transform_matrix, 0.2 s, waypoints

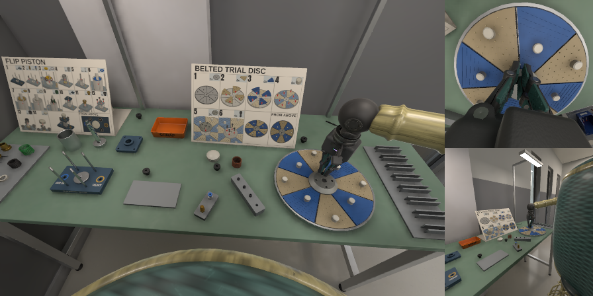R 634 -195 55, 8 -4 -100, -51 -86 -1, 8. Base. Head 17 47. Camera 127 22 601, 66 20 -73, 29 -96 0
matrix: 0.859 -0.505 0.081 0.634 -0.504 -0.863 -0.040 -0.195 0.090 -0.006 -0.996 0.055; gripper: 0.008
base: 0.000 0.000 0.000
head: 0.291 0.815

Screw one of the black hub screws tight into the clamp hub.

matrix: 0.566 -0.823 0.047 0.628 -0.820 -0.568 -0.071 -0.201 0.085 0.001 -0.996 0.055; gripper: 0.000
head: 0.289 0.815
